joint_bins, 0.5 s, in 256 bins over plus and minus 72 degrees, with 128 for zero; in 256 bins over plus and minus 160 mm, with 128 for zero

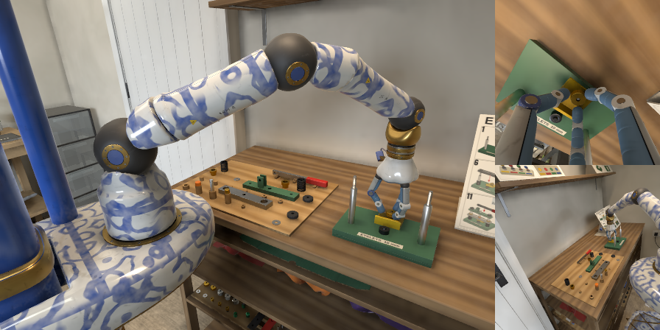R joints 40 61 24 63 -23 61 51, 590 -285 52, 0 0 -100, 39 -92 0, 28, tips 0 -22 147, 19 11 147, -19 11 147. Torso joints 538. Base. Camera -104 -559 464, 59 72 -38, 76 -65 -6

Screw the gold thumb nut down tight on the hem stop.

135 131 143 129 113 130 58 51 128 128 128 128 128 128 128 128 128 128 128 128 128
